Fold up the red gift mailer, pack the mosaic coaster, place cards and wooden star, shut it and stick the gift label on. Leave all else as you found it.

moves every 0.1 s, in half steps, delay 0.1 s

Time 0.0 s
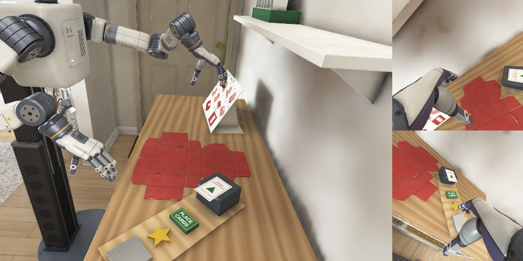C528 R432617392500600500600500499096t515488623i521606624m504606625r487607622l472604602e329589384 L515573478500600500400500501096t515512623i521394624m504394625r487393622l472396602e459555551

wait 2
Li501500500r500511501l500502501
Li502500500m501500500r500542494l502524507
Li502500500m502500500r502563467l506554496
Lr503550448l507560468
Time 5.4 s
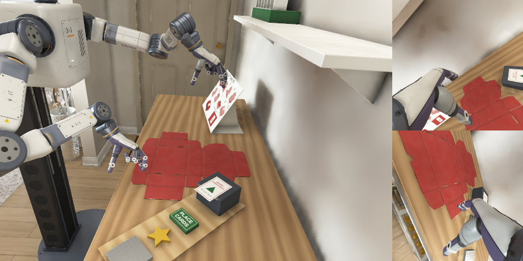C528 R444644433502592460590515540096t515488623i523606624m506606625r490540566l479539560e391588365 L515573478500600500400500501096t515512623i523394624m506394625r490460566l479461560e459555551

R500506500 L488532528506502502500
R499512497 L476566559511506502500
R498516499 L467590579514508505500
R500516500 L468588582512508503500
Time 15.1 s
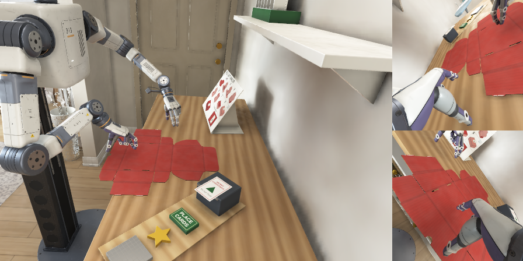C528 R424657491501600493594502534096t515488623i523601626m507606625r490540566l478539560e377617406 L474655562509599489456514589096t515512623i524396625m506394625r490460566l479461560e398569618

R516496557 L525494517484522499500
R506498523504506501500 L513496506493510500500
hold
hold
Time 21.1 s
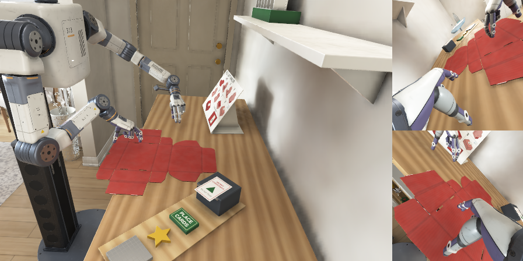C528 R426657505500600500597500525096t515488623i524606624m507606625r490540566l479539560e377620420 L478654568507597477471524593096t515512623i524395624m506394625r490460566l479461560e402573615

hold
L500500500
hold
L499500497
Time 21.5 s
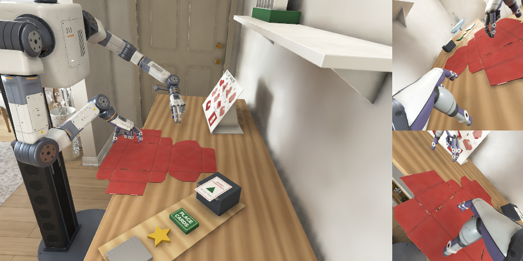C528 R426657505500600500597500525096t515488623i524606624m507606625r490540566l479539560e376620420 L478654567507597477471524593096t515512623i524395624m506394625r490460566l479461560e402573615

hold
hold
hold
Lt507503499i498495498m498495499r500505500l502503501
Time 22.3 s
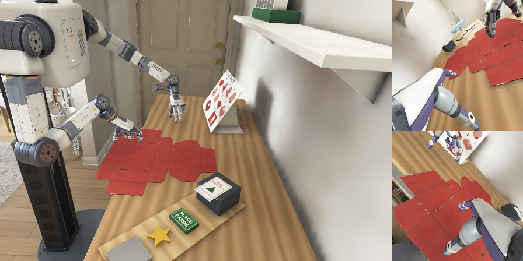C528 R426657505500600500597500525096t515488623i524606624m507606625r490540566l479539560e377620420 L478654567507597477471524593096t531527616i523388622m504377621r490461573l479461566e402573615

Lt515504494i501494496m500485491r499496509l499497508
Lt516501494i501494496m500488492r500495509l499496508
Lt515500495i501492495m500492495r500494509l499495507
Lt511499497i501489493r500494509l500495507
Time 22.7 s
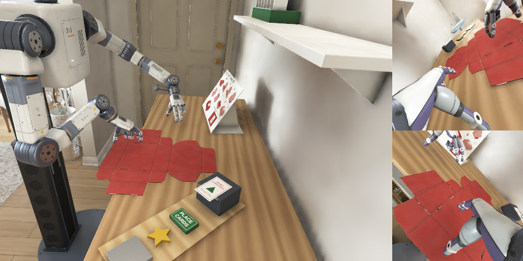C528 R426657505500600500597500525096t515488623i524606624m507606625r490540566l479539560e377620420 L478654567507597477471524593096t549532609i525380617m504360611r488456585l477458576e402573615

Lt509499497i501490492m500496498r500493508l500494507
Lt512499495i500492493m500496498r500492508l500493507
Lt513498494i501491492m500496498r500491508l499493506
Lt513498494i501489490m500496497r500491507l499492506
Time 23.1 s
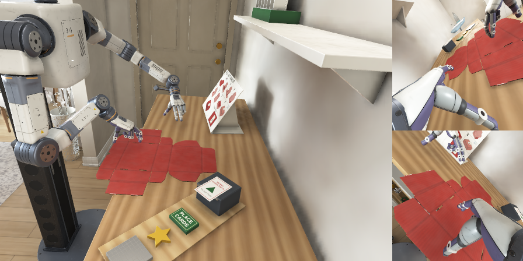C528 R426657505500600500597500525096t515488623i524606624m507606625r490540566l479539560e377620420 L478654567507597477471524593096t564531604i526368608m504354608r488447596l477450585e402573615

R500514500501500498500 L500514500t513498492i501490490m500495496r499490507l499492505
R501536503502500494500e501498488 L500540500t512498492m500496496r499489506l499491505
R501550503503500488500 L498564499t512498491i500498497m500497497r499489505l499490504
R501546503506500477500 L500572500t511497492r500488504l499490504
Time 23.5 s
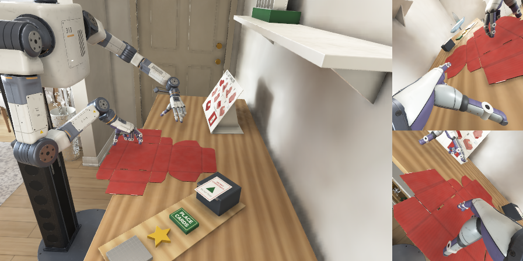C528 R426661505502600501597497525096t515488623i524606624m507606625r490540566l479539560e376620419 L478659567507597477471524593096t580528594i527357597m504348603r488434605l475440592e403575614

R497536501508500471500 L500568500t511497491m500499499r500487504l499490503
R497526498508500467500 L498562499t512496489r499487503l498489502
R496522499508500467500 L498556499t512496488r499487502l498489501
R497520498508500464500 L498552499t511496486r499486501l498489501
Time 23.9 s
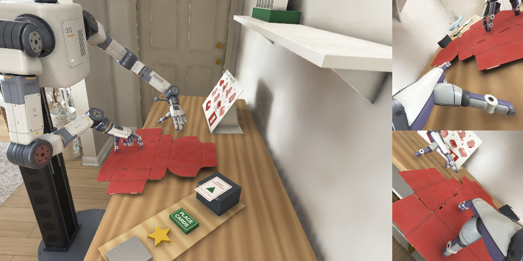C528 R426667505521598506595478524096t515487623i524606624m507606625r490540566l479539560e373620416 L478672567507597477471524593096t596521583i527357597m504347602r487417610l473426596e405584607

R497518501508498471500 L501542484500502500500t510497485r499486500l498489500
L507538454502508501500t509498484r497487500l498488499
Rt501501500 L512536426504514505500t507496488r497487500l497488498
L513530417504516508500t507495486r498487499l498490498
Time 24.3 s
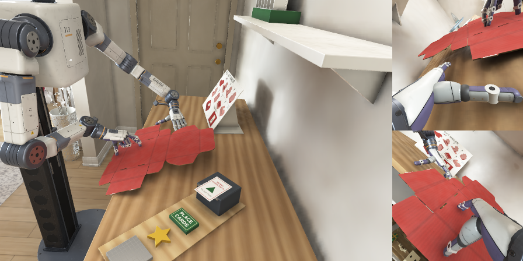C528 R426669506537593510589462524096t514488623i524606624m506608625r490540566l479539560e371619414 L479675562510596475474527593096t610514565i527357597m504347602r485404604l470411596e407588603

Rm501498501 L512526416506514509500t507494485r500490499l498492499
Rt502502501 L509522419506514509500t506494487r502497502l499494500e542510463
L512516423507514507500t505494486r505504506l499495500
Rt502501501 L510514425505514506500t504494484r505504506l499495500
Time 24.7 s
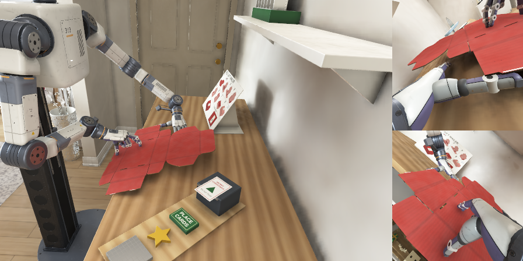C528 R426669506537593510589462524096t514488623i524606624m506607625r490540566l479539560e371619414 L482677547507596474482527594096t618506549i527357597m504347602r484392600l469400595e412592596

R505502496499502509500 L508516435505512506500t503495483r505504506l498495499
R503494492494504523500t503502500m501498501 L502518462t502495483r502505506l498495499
R501486491492506533500e507502507 Lt501496486r499505506l498495499
R498482492491506538500t501501500 Lt500496489r495505506l499496499
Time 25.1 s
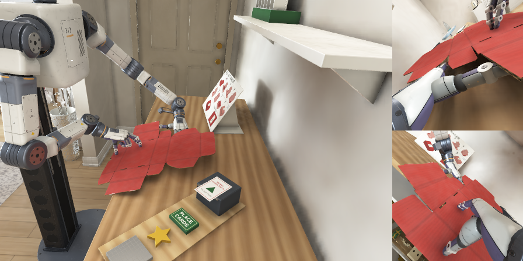C528 R426668505529595507593470523096t516489623i524606624m508608625r490540566l479539560e370619414 L484676538506596473487528595096t622499530i527357597m504347602r489393603l466393594e417593592

R498482492492506540500t499499500m499497501 L495520497t500498494r493505506l499495498
R497482491492504540500m498497501 Lt500501501r493506506l499495498
R498494492493504534500t499499500m498497501 Lt500501504r493506506l499496498
R501512496495502521500 Lt500501507r495506506l499496498
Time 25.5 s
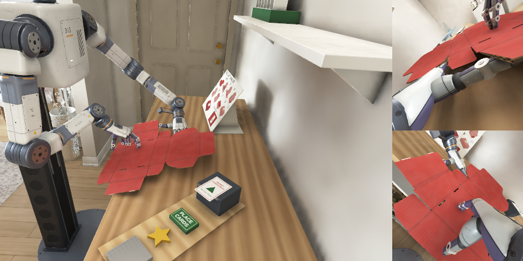C528 R423664503505600501598495521096t516488623i524606624m507606626r490540566l479539560e372620417 L483676537507596472488529595096t622497526i527357597m504347602r483393604l465387592e417593592

R504528498 Lt499502509m500499500r497505506l499496498
R502540497t499500500 Lt500501505r501505506l499496498
R501542496 L504508498512506508500t500499498i500499499r505505506l498496497
L507482497515518510500t500500495i500498498r508504506l498496497
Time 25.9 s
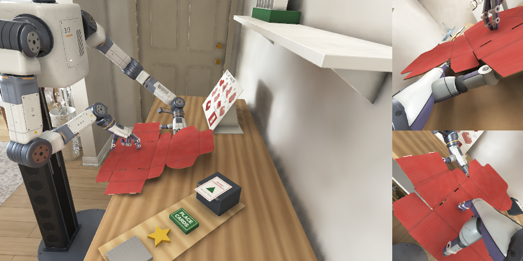C528 R423666503502600500598498520096t515488623i524606624m505606624r490540566l479539560e372620418 L484676538507596472488528595096t622498536i527358598m504346601r482390606l464381589e417593592

R502534494m502497503 L502458497518528510500t499503493m500499498r509505505l498496496
R500532493498500513500 L496440495517528507500
Rm502499504 L487430491515528503500t500500498m500498497r496492499l498499499e522450532
L475436487515528503500t501496497i501498496m500496495
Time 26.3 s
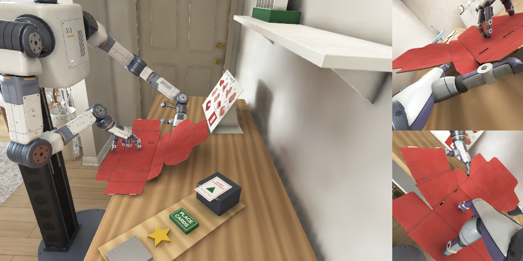C528 R424666503504600501598496520096t515488623i524606624m505605624r490540566l479539560e372620418 L483669538501598480503520598096t621501531i526357598m504347603r490395611l462377585e420589594

Rm502499504 L468458476513530502500t502494498i502497495r496491498
L467488460514530500500t501498501i503496495m500497497r499494499
L473506457510526500500t500502502i504497496m500501500r500495500
L485508473507516500500i504499500m500502502r499495500l500500499
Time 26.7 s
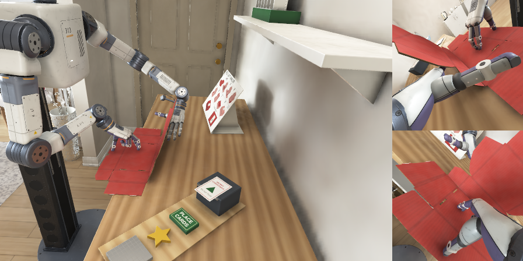C528 R424667503504600501598496520096t515488623i524606624m506606625r490540566l479539560e372620418 L477662532498599490522510597096t623496530i527354593m504344599r485383609l460377585e423582597

Rm502499503 Li504502503m500502502r499495500
Lt499504499i504505506r499495499l500500499
Li504506507r500495499l500500501
Rm502499503 Li506497496r500495498l500500501
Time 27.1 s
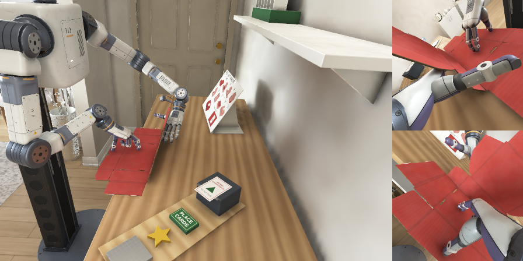C528 R424667503504600501598496520096t515488623i524606624m506606625r490540566l479539560e371620418 L475662530498600492526508596096t622498532i527359600m504346601r484376609l460377584e425582595

L499504502t500501500i505496495r500495498
L486504500i503496494r500495498l500500499
L471504497i502496494r500496499l500499498
L461506497i500496494r500496499
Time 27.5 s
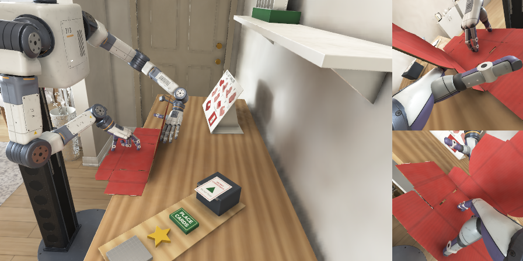C528 R424666503504600501598496520096t515488623i524606624m506606626r490540566l479539560e371620418 L474663530498600492526508596096t622497533i527359599m504346601r484369607l460377586e425582596

Rm502500502 L460508499i501494492r499496498l499497496
L460510499i503494492r499495497
R501530496m502500501 L461514500i506495493r499495497e481496516
L462518503i509499499r500496498
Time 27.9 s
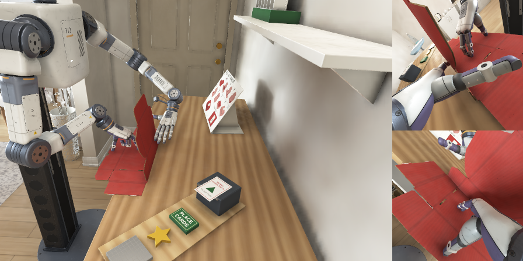C528 R424666503504600501598496520096t515488623i524606624m506606626r490540566l479539560e371620418 L466664529498600492526508596096t622497533i524354593m504346601r483364604l460376584e420582599

L466522503i511505506r500496497
L469524503i511505507r500496497
Rm502500502 L476524503i510505506r500496496
L485518504i506507508r500497497
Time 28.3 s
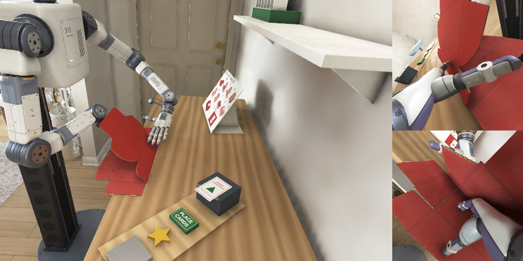C528 R424667503504600501598496520096t515488623i524606624m506607625r490540566l479539560e371620418 L460667529498600492525509596096t622497533i530355595m504346601r483358600l460376584e417583601

L489514505500504500500i504507508r500498498
Li503503503
L497510505i503498497
L517498504i504496494
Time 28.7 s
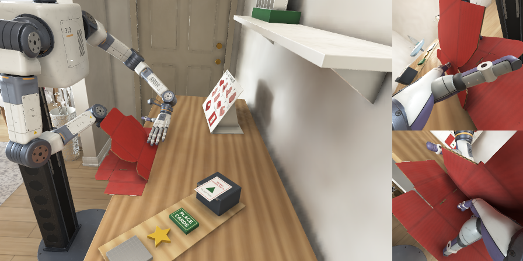C528 R424667503504600501598496520096t515488623i524606624m506606625r490540566l479539560e371620418 L459667529497599490525511596096t622497533i526356596m504346601r483355597l460376584e416583602

L535486502i506496494
L553480500i506496494
L563482500i504496494
Rt501500500 L565496501i501496494
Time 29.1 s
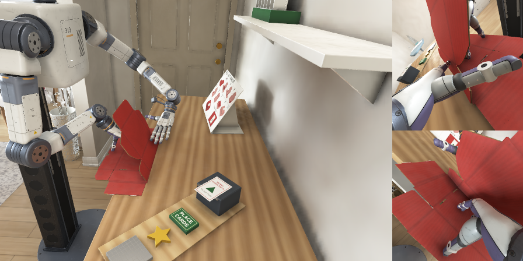C528 R424667503504600501598496520096t515488623i524606624m506607625r490540566l479539560e371620418 L465664529497600491526509596096t622497533i530352591m504346601r483355597l460376584e419583600

L565508501i497498496
L560522500i493500500e537508457
R501524496 L557526505i494505507
R501500496e514500497 L537518538500496500500i498507510
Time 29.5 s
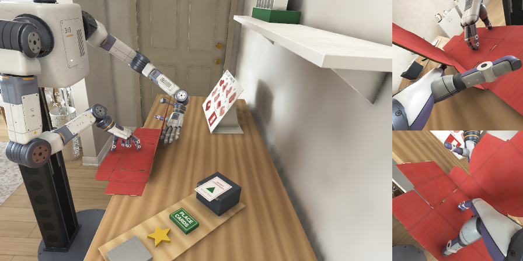C528 R424667503504600501598496520096t516488623i524606624m506607625r490540566l479539560e372620418 L477666529497600491527509596096t622497533i526350587m504346601r483355597l460376584e426584593

R505478493498494513500 L520504574497490501500i501506508
R516472487499482509500t499500500 L507494599497486501500i502503504
R525478481499470504500m499499500 L501490600496486499500
R533492474500462500500m498500499 L500488599497488501500
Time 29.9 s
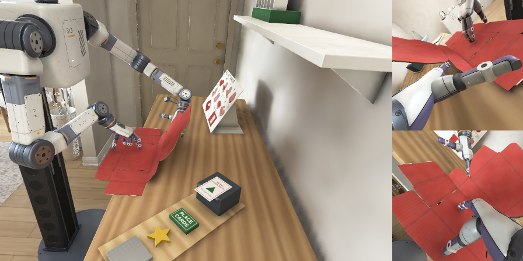C528 R425663501499600500596501527096t515488623i524606624m508606627r490540566l479539560e374620416 L481666543498599490521511597096t622497533i526357597m504346601r483355597l460376584e425583595

R535500471500460500500 L502490596497488501500e477482533
R538502470503460499500m499500499 L505490595497488501500e482482529
R534502472503462499500m500500499 L504492593497488501500e484486523
R521502483500474500500 L502496564497492501500e491492513
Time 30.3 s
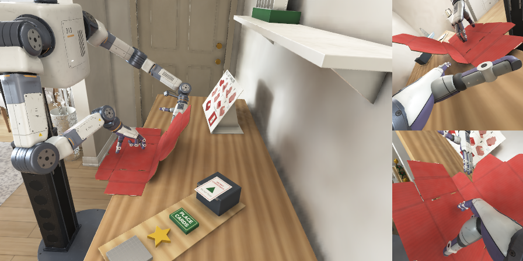C528 R432662495500600500586500551096t515488623i524606624m506606626r490540566l479539560e385617405 L481664562499599487512513598096t622497533i526357597m504346601r483355597l460376584e420580602

R507502493
R500502500500498500500
L499500497
hold
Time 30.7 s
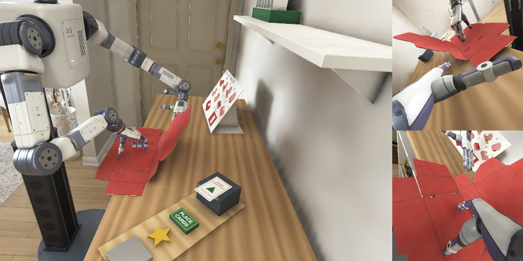C528 R434663494500600500581500558096t515488623i524606624m506606625r490540566l479539560e390615400 L481664568499599486510514599096t622497533i526357597m504346601r483355597l460376584e419579603

R505500493500496500500 L496500495503492502500t490512532i498537525m502548524r502549523l506539521
R512500486500486500500 L489496488505478506500t469516561i497556528m502559524r506593506l515576508
R517502478500478500500 L481494482509468508500t440513573i498549520r507594462l518578470
R519502476500474500500 L480492479509462508500t416499556i499528505r504552447l508544455
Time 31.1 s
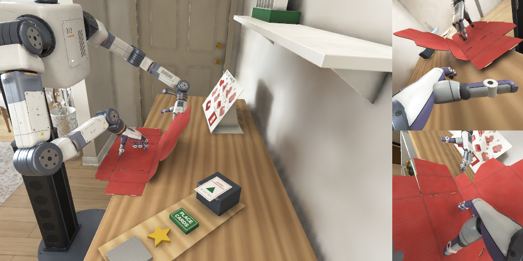C528 R435663492500600500578500563096t515488623i524606624m506606625r490540566l479539560e391614398 L480663566497599488501512599096t603510580i524400623m506396625r487430614l473436600e417579605

R518502474500476500500 L480492479509462508500t423488531i500514501m500512500r502512465
R520500475502476501500 L479492478508462510500i500506501m500512500l503499492
R520502475502476501500 L479492478508462510500t481487502i500504500m500512500
R520502475500474500500 L479492478508462510500t495490500m500505500
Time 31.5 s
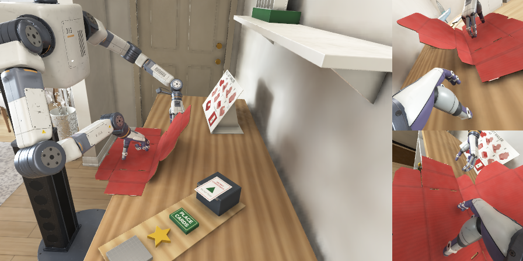C528 R439663488500600500566500575096t515488623i524606624m506606625r490540566l479539560e398608391 L476662562493600493475505597070t517502624i524419626m506414625r490460566l478461560e410575611

R520502475500474500500 L480492479509462508500t499490500m500505500
R519502476500476500500 L480492479509462508500t500490500
R516508480500478500500 L480492479508462510500i500505500m500506499r500500499l500500499e497470515
R514514483500482500500 L480492479508462510500t500497500i500500501m500501500r499500500l501500500e499472512
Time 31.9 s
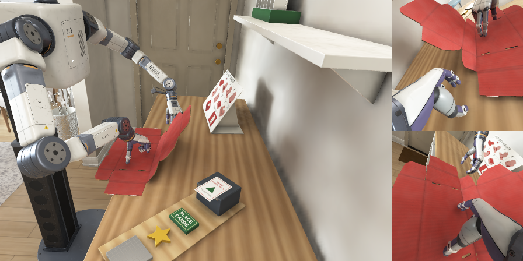C528 R443663483500600500553500585096t515488623i524606624m506606625r490540566l479539560e405602385 L471660558488599497451497587053t515488625i524421625m506420625r490460566l479461560e407571615

R511518488500486500500 L480490479509462511500t500492499i500504500m500504499r500500499l500500499
R507518490500492500500 L480492479510462510500t500499500i500498500m500498501r500500501l500500501
R503520495500494500500 L480492479509462508500
R502522497 L479492478508462510500i500497500
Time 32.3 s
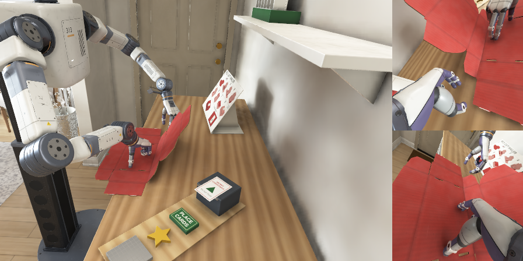C528 R445666481501600500545500589096t515488623i524606624m507606625r490540566l479539560e408599383 L467658554482598499432488572046t515483624i524423625m506422625r490460566l479461559e407566617

R499524497 L484494484506468509500m500499500
Rm499502501 L494498491r500500499
L503500499502494501500
hold
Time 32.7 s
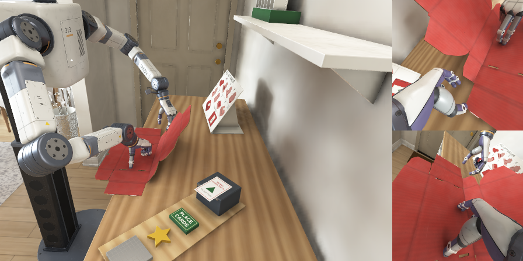C528 R445667481502600502544497590096t514487623i524606624m506605624r490540566l479539560e408599383 L464657551478598499421483559050t515485625i524421625m506420626r490460566l479461560e406566617

Rm500503502
Rt501502501
R499522494m500504502
hold
Rm500505501 L504504501
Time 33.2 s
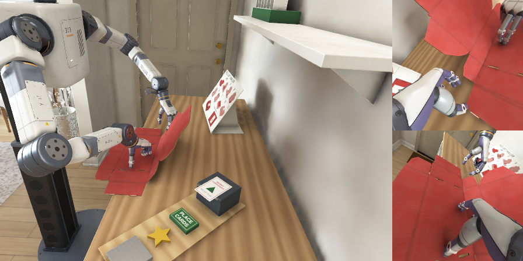C528 R445666481502600503544497590096t515487623i524606624m506605625r490540566l479539560e408599383 L464657552478598499421483559050t515485625i524421625m506420626r490460566l479461560e406566617

Rt501502501
Rm499505501
L503502502
Rm499506501
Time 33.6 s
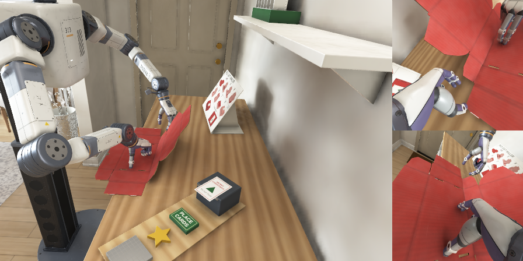C528 R445666481503600503544496590096t515488623i524606624m506605626r490540566l479539560e408599383 L465657552478598499421483559050t515485625i524421625m506420626r490460566l479461560e406566617

Rm499506500 L503502502499498502500
Rt502502501 L503506499495486504500
Rm499506500 L502512497490472508500
L501516496488462511500
Rm499506500 L501516496488460511500
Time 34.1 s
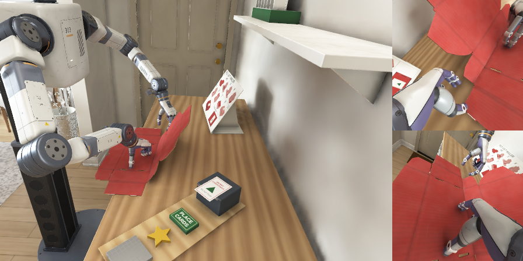C528 R445666481502600503544496590096t515488623i524606624m506605626r490540566l479539560e408598383 L464658551475597492415482550050t515485625i524421625m506420626r490460566l479461560e405567617

Rm499507500 L499518497488462511500
L500516493486462510500
L498512474485460507500
L494506452487460505500
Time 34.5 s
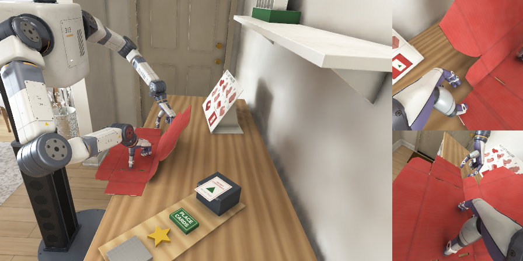C528 R445666481502600503544497590096t515488623i524606624m506606626r490540566l479539560e408598383 L464661549473593477406480528050t515485625i524421625m506420626r490460566l479461560e403569617

Rm499507499 L482498442483464503500
L474492446483470500500
Rm499507499 L461488461486478493500
R499522497494502505500m499506500 L453484470490486486500
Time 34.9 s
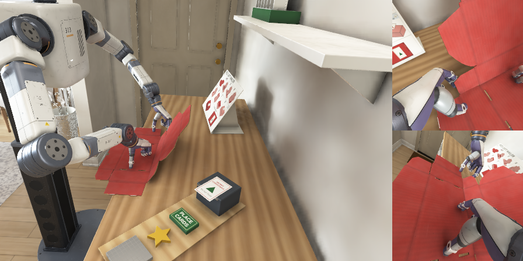C528 R445666481502600502544497590096t515488623i524606624m506608625r490540566l479539560e408598383 L460660538479590462402481508050t515485625i524419625m506420626r490460566l479461560e398575615

L445484467501492477500
L446486458513494470500i500503500m500503499e440538488
L457492453523496467500
L470496448525498467500i500503500
